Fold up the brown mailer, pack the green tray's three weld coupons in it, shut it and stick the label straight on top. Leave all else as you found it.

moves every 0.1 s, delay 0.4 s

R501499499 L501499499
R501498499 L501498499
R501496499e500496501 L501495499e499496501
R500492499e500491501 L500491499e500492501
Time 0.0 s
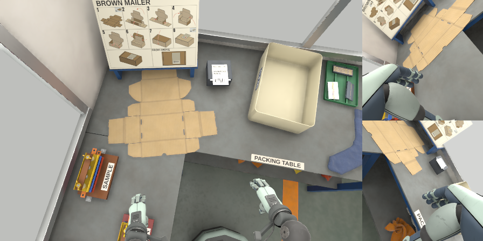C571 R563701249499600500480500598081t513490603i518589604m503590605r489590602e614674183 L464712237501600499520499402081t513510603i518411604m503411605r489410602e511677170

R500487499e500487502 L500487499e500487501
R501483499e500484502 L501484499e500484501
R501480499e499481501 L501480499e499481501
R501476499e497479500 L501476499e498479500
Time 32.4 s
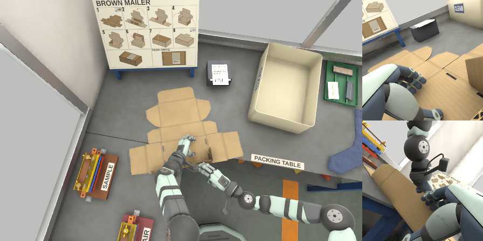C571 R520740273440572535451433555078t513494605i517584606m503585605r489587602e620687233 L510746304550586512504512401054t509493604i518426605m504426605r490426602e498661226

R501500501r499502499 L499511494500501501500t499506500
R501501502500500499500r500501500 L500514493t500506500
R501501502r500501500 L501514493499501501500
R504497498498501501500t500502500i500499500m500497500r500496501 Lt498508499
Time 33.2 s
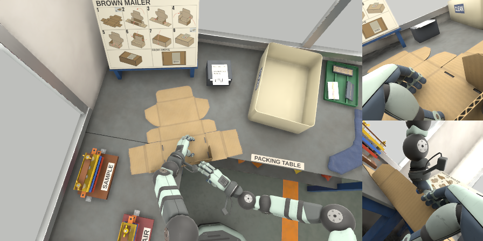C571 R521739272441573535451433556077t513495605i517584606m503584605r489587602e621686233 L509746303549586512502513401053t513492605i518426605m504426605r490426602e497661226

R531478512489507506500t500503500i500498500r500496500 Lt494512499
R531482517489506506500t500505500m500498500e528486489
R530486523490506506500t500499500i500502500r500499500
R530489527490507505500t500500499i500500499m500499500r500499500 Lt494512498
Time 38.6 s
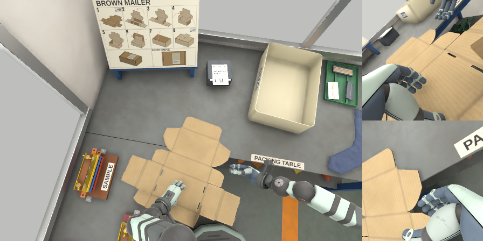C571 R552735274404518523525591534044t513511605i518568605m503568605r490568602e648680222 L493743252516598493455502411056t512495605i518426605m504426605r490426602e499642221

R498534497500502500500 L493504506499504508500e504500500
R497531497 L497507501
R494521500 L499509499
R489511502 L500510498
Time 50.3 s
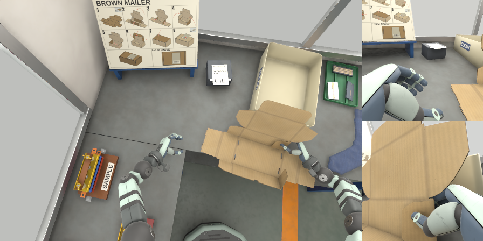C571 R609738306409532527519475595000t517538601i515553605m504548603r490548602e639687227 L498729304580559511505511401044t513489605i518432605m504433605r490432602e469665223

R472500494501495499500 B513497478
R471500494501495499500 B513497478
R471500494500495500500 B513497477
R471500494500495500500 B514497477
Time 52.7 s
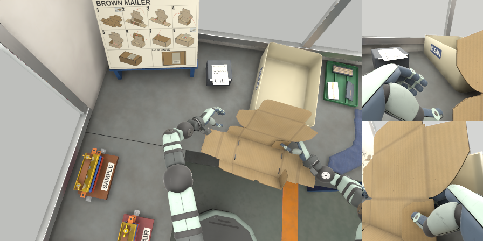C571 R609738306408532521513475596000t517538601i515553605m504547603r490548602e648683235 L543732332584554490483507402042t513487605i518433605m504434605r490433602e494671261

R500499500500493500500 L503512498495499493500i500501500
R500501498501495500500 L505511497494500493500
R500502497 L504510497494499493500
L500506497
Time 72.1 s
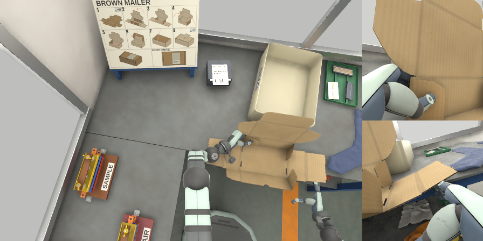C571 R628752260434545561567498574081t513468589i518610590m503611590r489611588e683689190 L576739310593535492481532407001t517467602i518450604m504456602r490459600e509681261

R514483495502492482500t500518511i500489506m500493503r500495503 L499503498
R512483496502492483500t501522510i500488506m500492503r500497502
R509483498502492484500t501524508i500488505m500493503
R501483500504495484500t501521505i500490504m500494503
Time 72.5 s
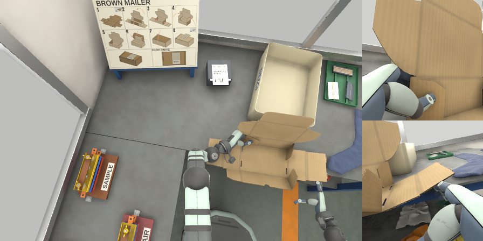C571 R632749259437552557561488579081t513472592i517607592m503609592r490608591e686683183 L576739310593535493481532407000t517466602i518450604m504456602r490459600e509681261

R491483503507498484500t500512502m500496503
R484484505509500484500t499473489i501515494m500505500e498509518
R481484506510500484500t499470489i502518493m500506500r500499501e496513527
R478485506510501484500i502517492e492519537
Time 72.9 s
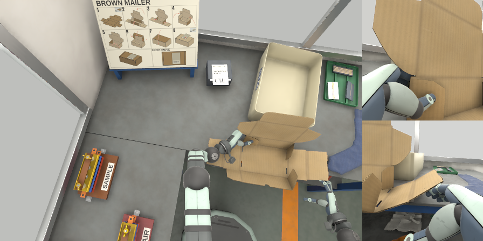C571 R637742258446566553547472584081t513499605i516591600m503600596r490605593e688677173 L576739310593535493481532407000t517466602i518450604m504456602r490459600e509681261

R475486507511501484500t500493497i502505498m500500501r500499501e487528539
R471490509509501485500i501498501m500499500r500498501e482537535
R468493511506500487500t500507503i500492504m500497500r500495503e479538529
R468496512501498489500t500517507i500487506m500494502r500496503e481531521
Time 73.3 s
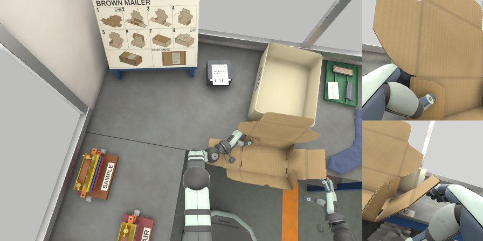C571 R630734261464569563536448577081t513479597i517605594m503603597r490604594e686683184 L576739310593535493481532407000t517466602i518450604m504456602r490459600e509681261

R472497511497497490500t501523507i500485506m500493502r500496503e486521514
R479498509495496492500t501526506i500484506m500492503r500497502e494509506
R487498507494495494500t503525503i500485504m500492502e501496501
R494499504496496495500t502519501r500498501e505491499 L500504498503500500500
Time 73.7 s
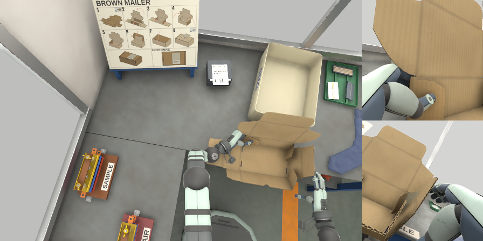C571 R619731265476568569526436572081t513481598i517602596m503601597r490600596e678698196 L576739310593535493481532407000t517466602i518450604m504456602r490459600e509681261

R498499503499497497500t502516500i501489503m500495502r500497502 L500504497505500500500
R499499503500497498500t501520498i501482506m500489505r500493504 L500503496505500500500
R499499504501498498500t501521499i501481506m500488505r500491503 L501503496505500500500
R499499504501498497500t502520495i501476501m500482502r500489502 L501503496506501500500
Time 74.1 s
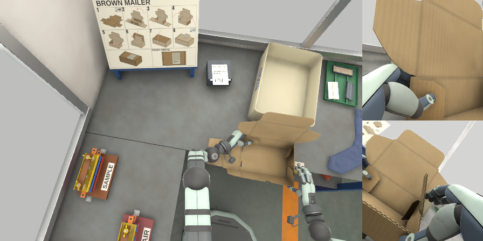C571 R611730268480575563515439578066t513510605i516586602m503590601r490597598e677699197 L576739310594535493481533408000t517466602i518450605m504456602r490459600e509682261

R499500504501497497500t501513495i501479498m500484499r500491501 L501503496506501500500
R500500504501497498500t501503498i501489498m500492499r500494500 L501504497504500500500
R500500504501498498500t500493500i501497499m500497500r500489500
R499500504501498498500t499484501i501506500m500503501r500490500
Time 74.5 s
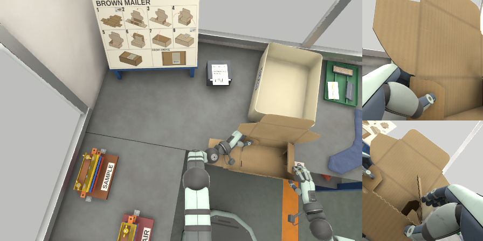C571 R611730270481575563511438578044t512521606i517577607m503579606r490589602e678696197 L576739310594534495481539410000t517466602i518450605m504456602r490459600e509684261

R499500504501498497500t499491501i501500500m500497501r500486500
R500501504501498497500t499491500i500503500m500499500r500494500
R500501504501498498500t499492500i500504500m500502500r499500500
R500501503i500506500
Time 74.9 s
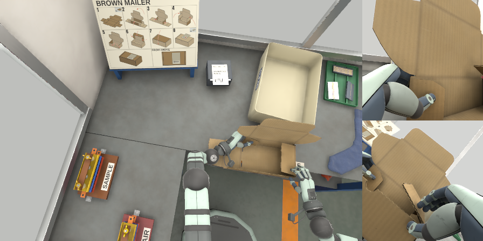C571 R611729272481575564506436577036t513518604i518565605m503568605r490575602e679694197 L576739309594534497482543411000t517466601i518450605m504456602r490459600e509685261

Rt500496500r500502500
L501503498
Rt500505500i500498500m500498500r500498500
R500500501500499499500t500509500i500495500m500497500r500495500
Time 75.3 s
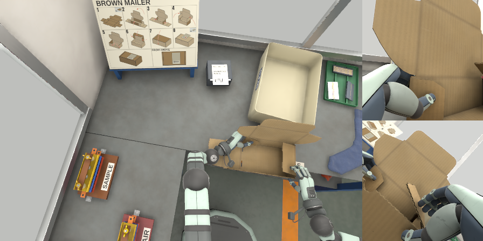C571 R611729273482574564502435576051t513506605i517570605m503569605r489570602e679693198 L576739309594534497482543411000t517466601i518450605m504456602r490459600e509685261

R500500502498493498500r500495500
R499500504496486498500t500509500r500496500
R499500503494484497500t500509500i501496500m500498500r500497500
R498501502491484496500i501496500
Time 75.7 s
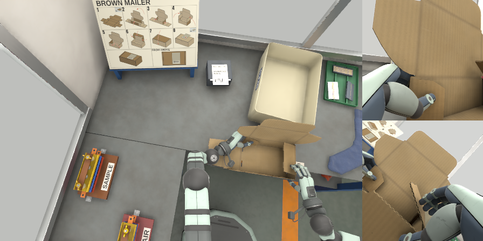C571 R611729273482575564502435576055t513504604i517572605m503569605r489570602e680693197 L576739309594534497482543411000t517466601i518450605m504456602r490459600e509685261

R497501502490484495500r500498500
R497501503490485494500t501508500i500497500m500497500
R496501502490486493500t500507500i500499500m500499500r500501500
R496502502489487492500t500503500i500502500m500502500r500505500
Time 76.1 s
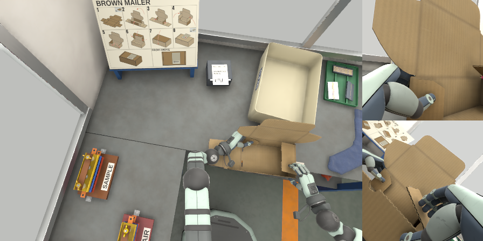C571 R611730274474580555484441579049t512506605i517569605m503567605r490565602e684681193 L576739309594534497482543411000t517466601i518450605m504456602r490459600e509685261

R496504502488490490500t500501500i500505500m501504500r500507500
R496505502488493488500i500504500e491486524
R496506502488495486500t499501500i500503500m501503500r500504500
R496507501488495486500t499502500i500501500r500501500
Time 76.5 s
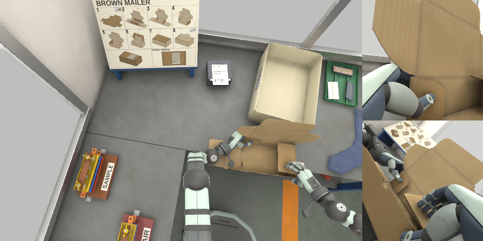C571 R609730275472589537462455581046t513507605i518566605m503567605r490564602e684673196 L576739309594534497482543411000t517466601i518450605m504456602r490459600e509685261

R497508501486498487500
R499510501485501489500i500499500r500498500
R502510500487503492500r500498500
R505510497489503495500t499500500i500501500m500501500r500501500
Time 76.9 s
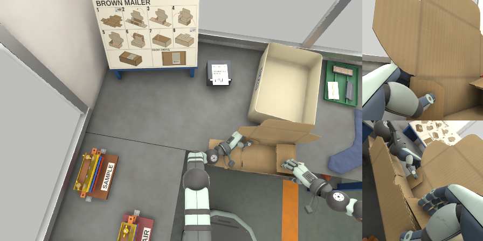C571 R608732275487597519447477582052t513507605i518570605m504571605r490571602e679666206 L576739309594534497482543411000t517466601i518450605m504456602r490459600e509685261

R507508494493502497500t499496500i500505500m499504500r500504500
R508505492497499499500t500498500i500503500m499501500r500501500
R509504493498493501500t500496500i500505500m500504500r500503500
R510504495498486502500t500498500i500502500m500502500r500500501
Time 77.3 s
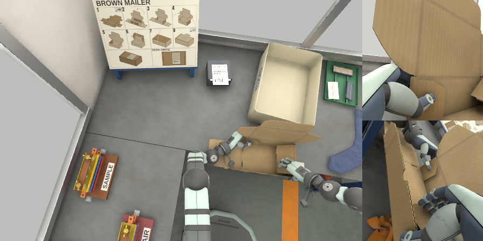C571 R608735275500600501446499584051t513508605i518570605m504571605r490572602e672660215 L576739309594534497482543411000t517466601i518450605m504456602r490459600e509685261

R510503498499482503500t500495500i500504500m500504500r499502501
R510503500499482503500t500501500i500499500m500499500r499500500
R508503503499482502500t500504500
R505502505499482502500t500509500i500495500m500497500r500499500
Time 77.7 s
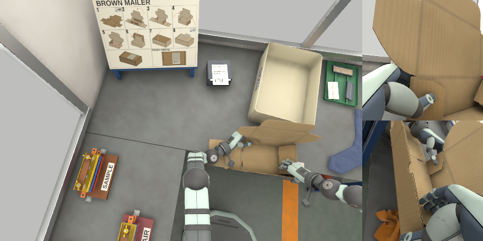C571 R611737273501600497441503580058t512504605i518575606m503575605r490578602e674661213 L576739309594534497482543411000t517466601i518450605m504456602r490459600e509685261

R503502505500482502500m500498500r500498500
R503502505500483501500t500506500i500496500m500497500
R501503507499484497500m500497500e487500517
R499504510499485493500m500497500r500498500
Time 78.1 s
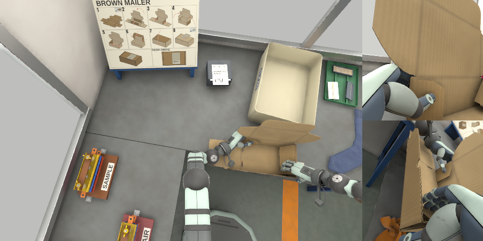C571 R614738274499600496421501561057t513505605i518575606m503575605r490579602e674661213 L576739309594534497482543411000t517466601i518450605m504456602r490459600e509685261

R497506511499486491500
R497506510499487490500t500504499i500496500m500494500r500498500
R498506510499487489500
R498506510499487490500t500504499i500495499m500495500r500498500
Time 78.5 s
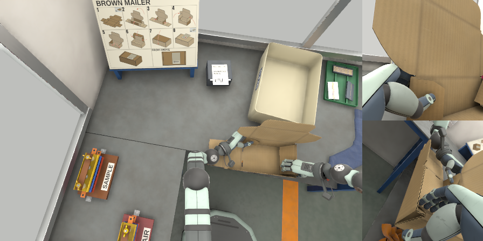C571 R615739277501600496408503539048t513512605i518570606m504573605r490578602e669660219 L576739309594534497482543411000t517466601i518450605m504456602r490459600e509685261

R499504506500491494500t500504500i500495500m500495500
R501501502t500505500r500498500
Rm500498500
hold
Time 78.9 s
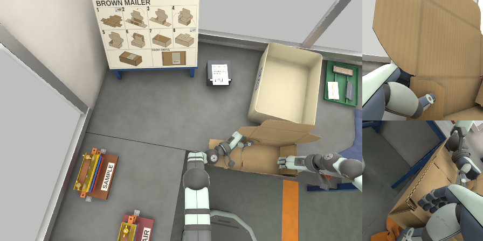C571 R614742281517598496403518519041t513515604i518568605m504569605r490576602e658657229 L576739309594534497482543411000t517466601i518450605m504456602r490459600e509685261

R501500500i499497499r500498500
R502500500t499505499i499496499m500498500
Rt499508499i499494499m500496500
Rr500498500
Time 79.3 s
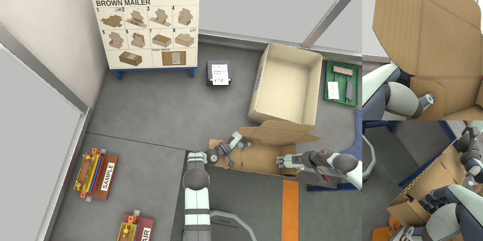C571 R614742282521598497403521513037t514516604i518566606m504566605r490574602e656656230 L576739309594534497482543412000t516466601i518450605m504456602r490459600e509685261

R502500500t499508498i500494499m500495499
R503500499500500502500t499509498i500493499m500495499r500498500
R503499499500500504500t499510498i500493499m500495499r500498500
R503499499501500506500t499510498i500492499m500495499r500498500
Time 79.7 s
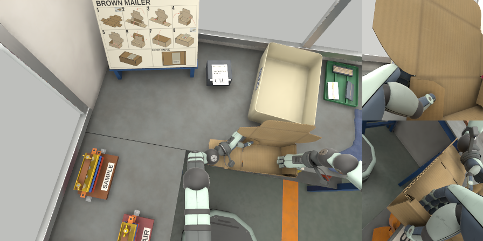C571 R615742282521598497403521514034t514518604i517564605m504565605r490572602e657656229 L576739309594534497482543412000t516466601i518450605m504456602r490459600e509685261

R503499499501501508500t499510498i500492499m500494499r500498500
R502499499501501508500t499511498i500491499m500494499r500498500
R502499499501500506500t500512497i500490498m500494499r500498500
Rt500513496i500490497m500493498r500497500
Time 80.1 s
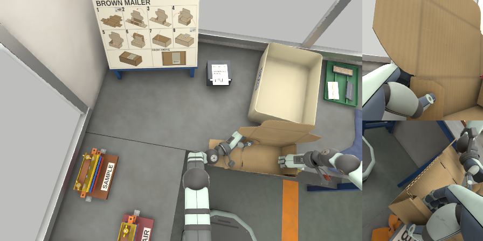C571 R616742282517599498402517513028t513522603i517561605m504562605r490569602e659657228 L576739309594534497482543411000t517466601i518450605m504456602r490459600e509685261

Rt500515495i500489497m500493498
Rt500515495i499489497m500493498r500497500
Rt501516495i499489498m500493498r500497500
Rt501517494i499488497m500493498
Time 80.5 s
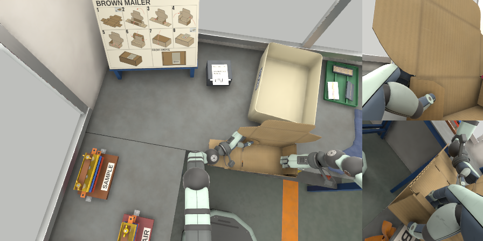C571 R616742282507600499401507514022t513525603i518559605m504560605r490567602e662659226 L576739309594534497482543411000t516466601i518450605m504456602r490459600e509685261

Rt501519494i500487497m500492498r500497500
Rt501520493i500487496r500497500
Rt501521492i500486496m500491497r500497500
Rt501523491i499485495m500490497r500497500
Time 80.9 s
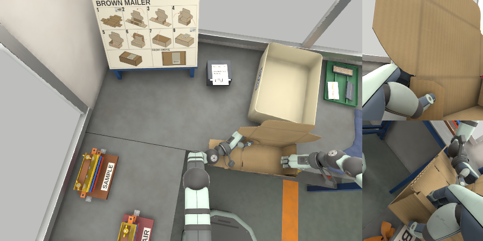C571 R616742282507600499401507514020t513525603i517558605m504558605r490564602e662659226 L576739309594534497482543411000t516466601i518450605m504456602r490459600e509685261

hold
Rt502525490i499484495r500497499
R499500500
Rt503527489i500484495m501490496r500497500
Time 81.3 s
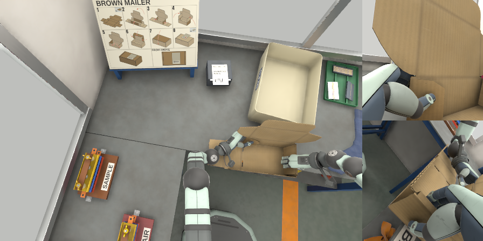C571 R616742282507600499401507514018t513526603i518556605m503557605r490560602e662659226 L576739309594534497482543411000t516466601i518450605m504456602r490459600e509685261

Rt503528488i500483494m501489496
Rt503528487r500498500
Rt503529486i499482493m500489495r500497499
Rt502527487i498484494m500490496
Rt501513496i499493498m500496498r500499500
Rt500499500i501500500m501500500r500501500
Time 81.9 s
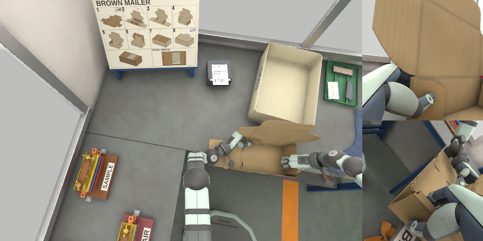C571 R616742282507600499401507514017t513526604i519555605m504556605r490556602e662659226 L576739309594534497482543411000t516466601i518450605m504456602r490459600e509685261

Ri501501500m500501500
Rt500500499r500502500
Rt500501500i500501500m500501500
Rt500501500i500501500m500502500r500503500
Rt500495500i500505500m500505500r500506500
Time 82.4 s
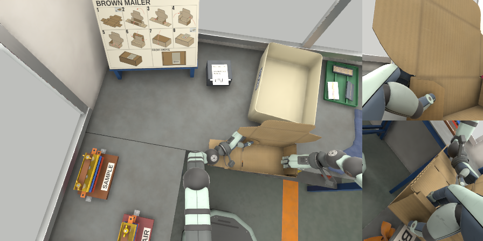C571 R616741282507600499401507514022t513523604i519557605m504558605r490557601e662659226 L576739309594534497482543411000t517466601i518450605m504456602r490459600e509685261

Rt499493500i499507500m500507500
Rt499493500i499507499r500503501
Rt500496500m500504499
Rt500499500i499501500
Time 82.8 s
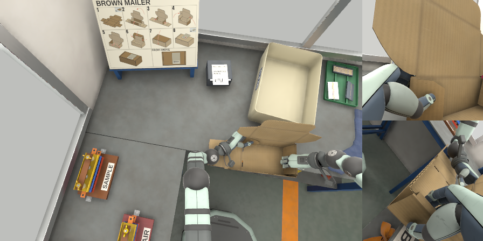C571 R616742282507600499401507514026t513522604i519560605m504561605r490560601e662659226 L576739309594534497482543411000t516466601i518450605m504456602r490459600e509685261

Ri500498501m499500500
R498500499499500497500i500497501m500497501r499499500
R495501500499500493500i500497500
R493501500499500491500m500497500
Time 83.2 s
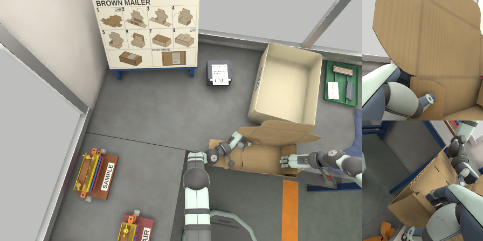C571 R616742282507600499401507514039t512515604i518566605m504566605r490564602e662659226 L576739309594534497482543411000t516466601i518450605m504456602r490459600e509685261

R493501500499500491500m500499500r500499500
R496500500499500494500t500503500r500496500
R499499500500500497500t501510499i500495499m500497499r500495500
R501499500t502525494i500487497m500493498
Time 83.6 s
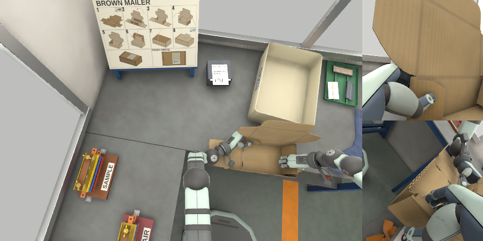C571 R615742283514599498402514514036t512515604i518564605m504564606r489563602e659657228 L576739309594534497482543411000t517466601i518450605m504456602r490459600e509685261

Rt503535487i499480495m500489497r501494498
R499499500t503533486r501494498
R498499501t502531486i500483495m500491498r501495499
R498499501i500482494m500491498
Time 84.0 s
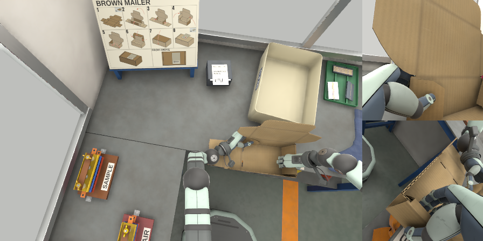C571 R614742282521598497403521514031t513518604i518561605m503562605r489560603e656656230 L576739309594534497482543412000t516466601i518450605m504456602r490459600e509685261

Rt502530486i500481493m500491497
R499498501500500501500r500497500
R501498501500500502500i499483493
R501498500501500504500t501530485r500497499
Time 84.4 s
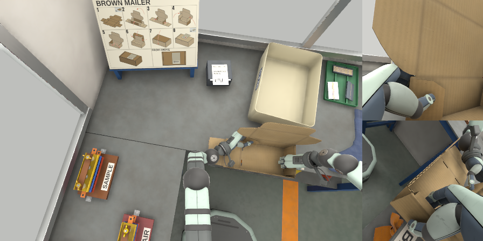C571 R615742282521598497403522514015t514527603i518554604m503555604r490554601e657656229 L576739309594534497482543412001t516466601i518450605m504455602r490459600e509685261

R502498500502500506500t501529485m501492497r500496499
R502498499501499508500
R502498499501500509500
R501498499501500506500t501527487i498482493m500491497r500495498
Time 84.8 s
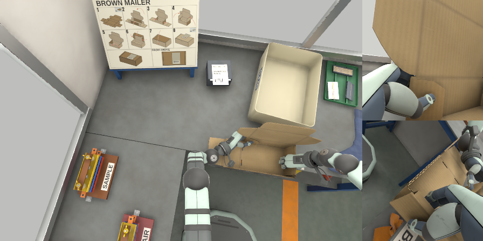C571 R616742282518598497403519514014t514528603i519553604m503554604r490553602e658656229 L576739309594534497482543412001t516466601i518450605m504455602r490459600e509685261

hold
R500499500
hold
hold
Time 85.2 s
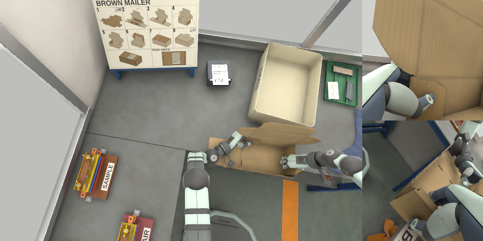C571 R616742282508600499401508514013t514529602i519554605m504554604r490554602e662659226 L576739309594534497482543412001t516466601i518450605m504455602r490459600e509685261

hold
Rt500526487m501491496
hold
hold
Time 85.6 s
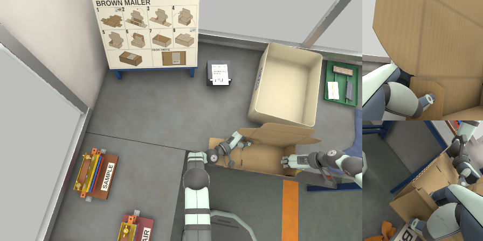C571 R616742282508600499401508514012t513529603i517554605m504554604r489553602e662659226 L576739309594534497482543412001t516466601i518450605m504455602r490459600e509685261

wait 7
R500498499501500504500t500526488m500491495r501494498
R501497499501500508500
R502498499501500510500
R503498499502501510500
R503498499502501508500
R502498499501500507500
hold
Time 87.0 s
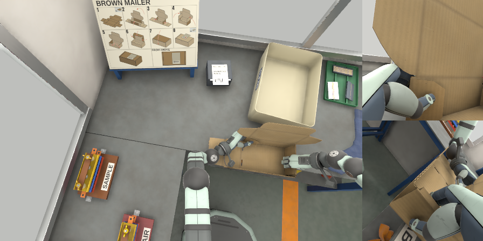C571 R616741282500600500401500513012t513529603i517553605m503553604r490553602e665661224 L576739309594534497482543412001t516466601i518450605m504455602r490459600e509685261

Rt500524489m501491496r501493497
R500498500
hold
hold
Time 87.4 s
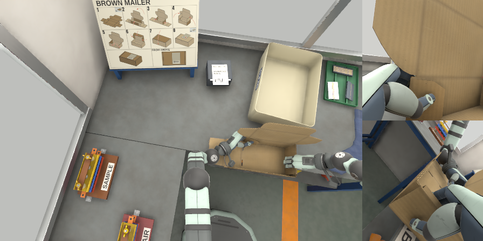C571 R617741282489599501402489514011t512530602i517554605m503554604r490553602e667664222 L577739309594534497482543412001t516466601i518450605m504455602r490459600e509685261

R500499499
Rt500518492i500487495m500493497r500495498
R499500501500500495500t500506498i500495499m500498499r500498499
R497501503499500489500t500499500i500501500m500501500r500501500e486494512
R496501505498500486500
R496502505498500485500i500501500m500501500r500501500
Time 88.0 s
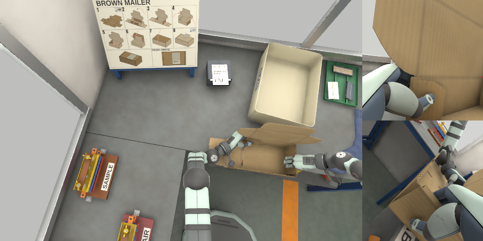C571 R617741282489599501402489514011t512530603i517553605m504554604r490553602e667664222 L577739309594534497482543412001t516466601i518450605m504455602r490459600e509685261

R496504506498500485500t499502499i500501500m500501500r500501500
R496504505498500486500t499501499i500503500m500503500r500503500
R497502503499500491500t499497500i500505500m500506501r500505500
Rt498496500i500506500m500507501r500505500
